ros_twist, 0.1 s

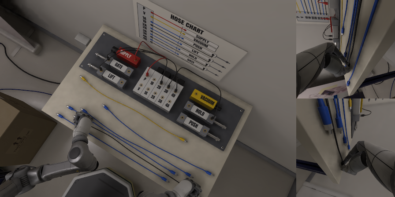R 485 -378 15, 1 -78 -63, 100 -2 4, 0, tips 16 38 135, 18 61 136, 7 47 76, -11 44 68. L 493 268 14, 4 78 -63, -100 2 -4, 0, tips 17 -39 134, 18 -62 135, 7 -47 76, -11 -43 68. Base. Camera 529 -104 1087, 20 12 -97, 51 -86 0

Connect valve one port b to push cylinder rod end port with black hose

right_twist: {linear: {x: -0.002, y: 0.009, z: 0.057}, angular: {x: 0.00, y: 0.00, z: 0.00}}
right_gripper: {position: 0.000}
right_thumb: {thumb_x: -0.001, thumb_y: -0.036, thumb_z: 0.021}
right_index: {index_x: -0.006, index_y: 0.028, index_z: 0.016}
right_middle: {middle_x: 0.000, middle_y: 0.001, middle_z: -0.018}
right_ring: {ring_x: 0.000, ring_y: 0.000, ring_z: 0.000}
left_twist: {linear: {x: -0.001, y: -0.009, z: 0.064}, angular: {x: 0.00, y: 0.00, z: 0.00}}
left_gripper: {position: 0.000}
left_thumb: {thumb_x: -0.008, thumb_y: 0.014, thumb_z: 0.006}
left_index: {index_x: -0.008, index_y: -0.018, index_z: 0.007}
left_middle: {middle_x: 0.000, middle_y: -0.001, middle_z: -0.017}
left_ring: {ring_x: 0.000, ring_y: 0.000, ring_z: 0.000}
cmd_vel: {linear: {x: 0.000, y: 0.000}, angular: {z: 0.00}}
